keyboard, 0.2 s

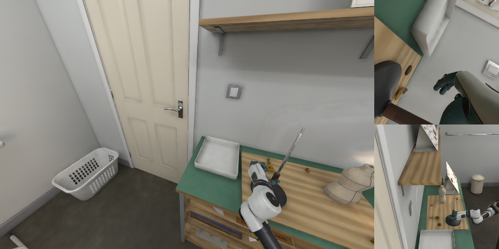R 381 493 393, 88 24 41, -43 0 90, 78, tips 15 -4 124, 24 89 125, 6 90 125, -10 40 66, -22 39 60. Base. Camera 612, 1 51 86, 100 -1 0

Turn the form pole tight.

> d23 f1 s9 x15 thumb 0 3 0
